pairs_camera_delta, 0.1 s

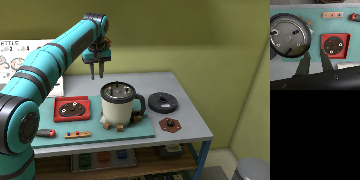R -163 -61 1107, -6 84 54, -92 17 -36, 27. Base. Camera 811, 7 -84 -54

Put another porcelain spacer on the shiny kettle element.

position x=-51 y=+4 z=+13 rotation rx=-1.3 ry=+16.8 rz=+11.6 | base forward=+0 left=+0 turn_left=+0.0
